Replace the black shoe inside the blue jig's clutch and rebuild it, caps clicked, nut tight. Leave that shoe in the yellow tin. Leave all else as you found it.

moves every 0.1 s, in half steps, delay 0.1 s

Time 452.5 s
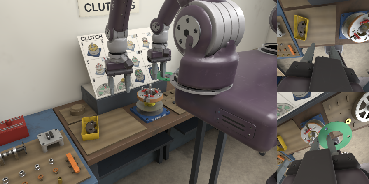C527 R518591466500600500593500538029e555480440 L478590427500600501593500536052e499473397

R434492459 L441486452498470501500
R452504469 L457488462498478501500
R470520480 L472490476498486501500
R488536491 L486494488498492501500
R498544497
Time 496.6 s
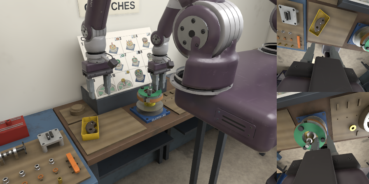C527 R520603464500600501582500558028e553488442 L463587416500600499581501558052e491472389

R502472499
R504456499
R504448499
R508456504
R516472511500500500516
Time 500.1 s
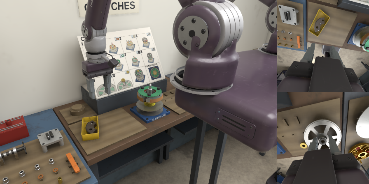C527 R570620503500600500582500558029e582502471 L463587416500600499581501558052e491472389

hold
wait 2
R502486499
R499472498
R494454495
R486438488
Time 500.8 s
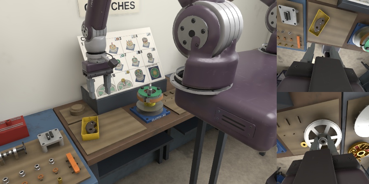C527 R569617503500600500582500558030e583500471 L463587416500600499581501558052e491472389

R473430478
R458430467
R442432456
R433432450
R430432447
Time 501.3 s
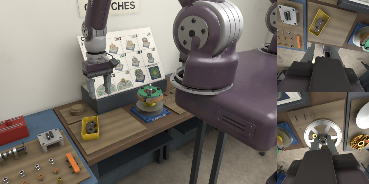C527 R559600495500600500582500558030e578486463 L463587416500600499581501558052e491472389

R432432446
R433436448
R430436447
R428440447
R425446443
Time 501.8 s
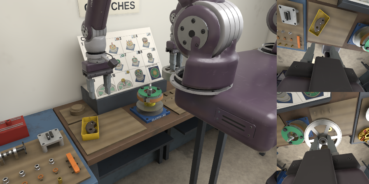C527 R540583482500600500582500558030e570474449 L463587416500600499581501558052e491472389

R422462439
R419476438501500502500
R419490438
R424496442
R441512454
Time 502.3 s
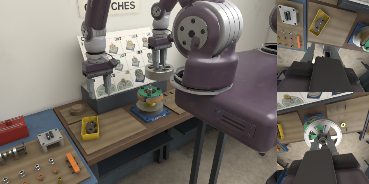C527 R519577466500600500582500558030e561471438 L463587416500600499581501558052e491472389

R458528467
R476546481
R490552490
R499544496
R502526499
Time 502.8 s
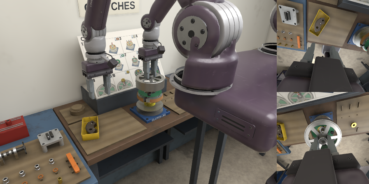C527 R510588460500600500582500558030e553479436 L463587416500600499581501558052e491472389

R502510499
hold
hold
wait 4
R503498498
R503500498
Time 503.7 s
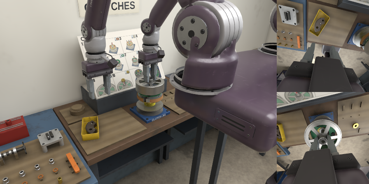C527 R510590460500600500582500558030e551482436 L463587416500600499581501558052e491472389

R503504498
R503506500
R503508500
R502506499
R503500498
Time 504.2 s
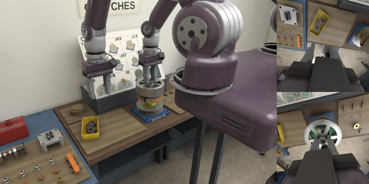C527 R510593460500600500582500558030e551484437 L463587416500600499581501558052e491472389

hold
hold
hold
R502500499
R502506499
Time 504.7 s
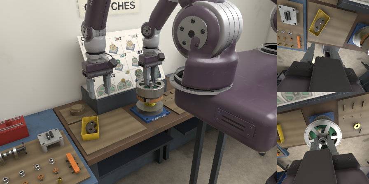C527 R510594460499600500582500558030e550484437 L463587416500600499581501558052e491472389

R503506500
R503504500
hold
R503502498
hold
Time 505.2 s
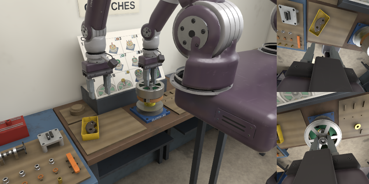C527 R510595460499600500582500558030e550485437 L463587416500600499581501558052e491472389

hold
R501500502
R500496503
R500498503
R501498502
R502496499
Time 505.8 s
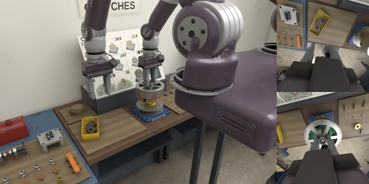C527 R510595460500600500582500558030e550486437 L463587416500600499581501558052e491472389

R503494498
R505494494
R507496492
R505496496
R503496500
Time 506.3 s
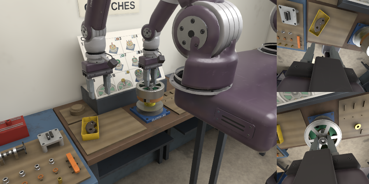C527 R510595460499600501582500558030e550485437 L463587416500600499581501558052e491472389

R503498500
hold
R502498499
hold
hold
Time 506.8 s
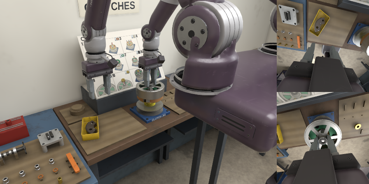C527 R510596460500600500582500558030e550486437 L463587416500600499581501558052e491472389

hold
R503496500
R502498503
R501504502
R502508499
R502510499
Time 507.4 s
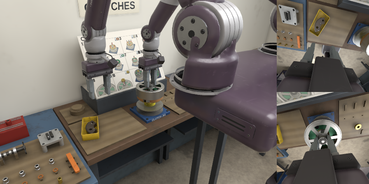C527 R510597460500600500582500558030e549487437 L463587416500600499581501558052e491472389

R503510498
hold
hold
hold
R503500498500500500510
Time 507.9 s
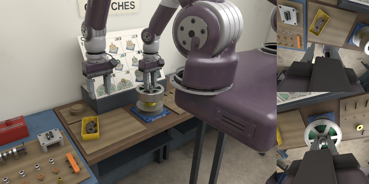C527 R510599460499600500582500558030e549488438 L463587416500600499581501558052e491472389

R503500498500500500506
hold
R503496500
R504486499
R505476496
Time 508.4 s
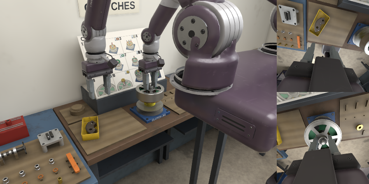C527 R510598460499600500582500558036e549488437 L463587416500600499581501558052e491472389

R505474496
R505476496
hold
R502494499
hold
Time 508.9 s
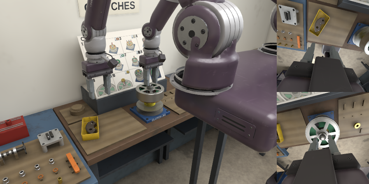C527 R511594459499600500582500558036e551484436 L463587416500600499581501558052e491472389

R502498499500500500479
hold
hold
R503498500
R503502500
R503510500
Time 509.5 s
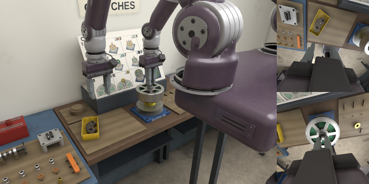C527 R511594459500600500582500558015e551484436 L463587416500600499581501558052e491472389

R502512499
R502508499
R501504502
R500504503
R498504507
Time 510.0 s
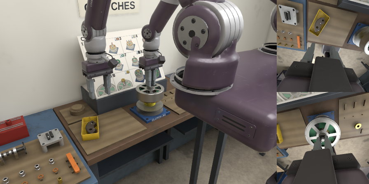C527 R511596459500600500582500558015e550486437 L463587415500600499581501558052e491472389

R496504511
hold
R501504502
R505504496
R507504492
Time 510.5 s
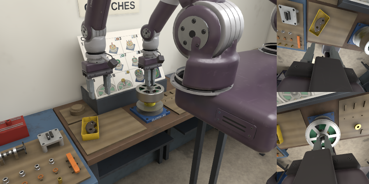C527 R510596460500600500582500558015e550486437 L463587416500600499581501558052e491472389

R508504491
hold
R506504495
hold
hold
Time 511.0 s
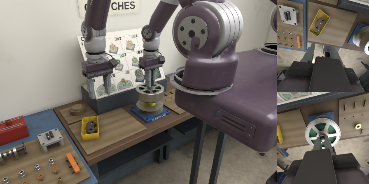C527 R510596459499600501582500558015e550486437 L463587416500600499581501558052e491472389

R505492496
R506478498
R508464501
R515462506500500500529
R532476516
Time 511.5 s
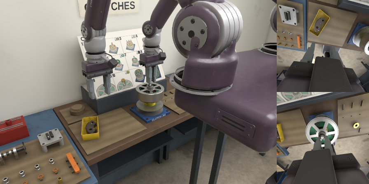C527 R512591459499600500582500558015e551483436 L463587416500600499581501558052e491472389

R549496526
R569514536
R581526545
R585536547
R584544545
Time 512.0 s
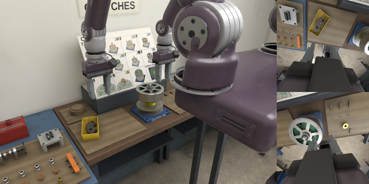C527 R528594468499600500582500558044e558479442 L463587416500600499581501558052e491472389

R577558540
R569568536
R564574532
R562576529
R552566526
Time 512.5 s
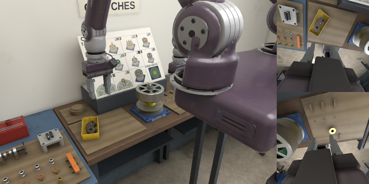C527 R547611478500600500582500558044e565489454 L463587416500600499581501558052e491472389

R544556522
R531538514
R519522508
R508508504500498500500
R503502500
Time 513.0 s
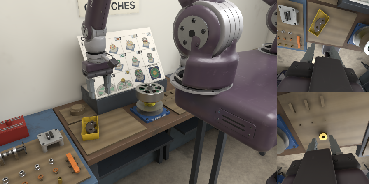C527 R555622482500600500581500558044e569500461 L463587416500600499581501558052e491472389

hold
hold
R502506499
R503514498500502500500
R504524499
R503530498
